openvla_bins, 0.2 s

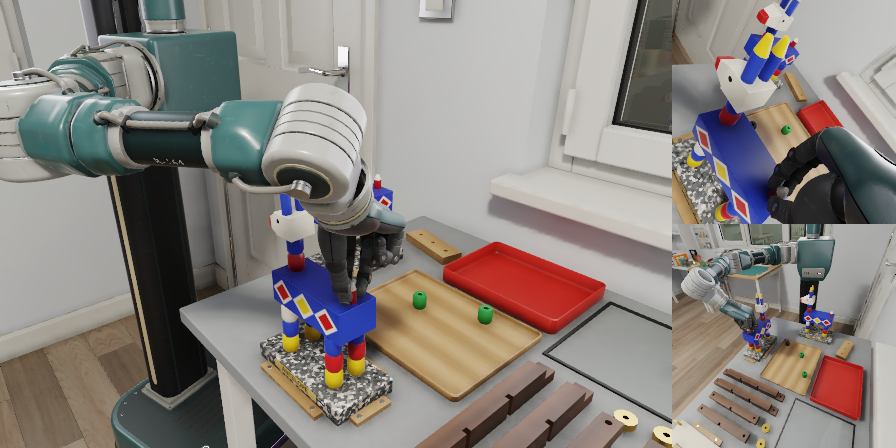R 15 72 569, 2 91 42, 39 -39 83, 5, tips 15 36 124, 24 55 125, 6 57 125, -10 41 57, -22 41 52. Camera 457, -1 -91 -41

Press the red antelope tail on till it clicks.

128 129 128 128 128 128 19 128 125 129 129 131 129 128 131 129 128 128 128 128 128 129
